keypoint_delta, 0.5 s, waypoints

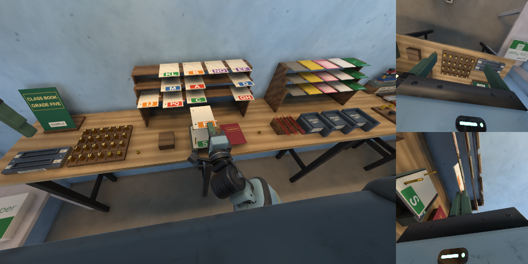R 44 355 335, -17 1 99, 0 -100 1, 1. L -407 201 170, 0 100 0, -99 0 -14, 110. Base. Head -8 49. Camera 1373, 0 76 65, 100 0 0

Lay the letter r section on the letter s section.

R497557491499496499499505499 L500500500 B500500500 E500500
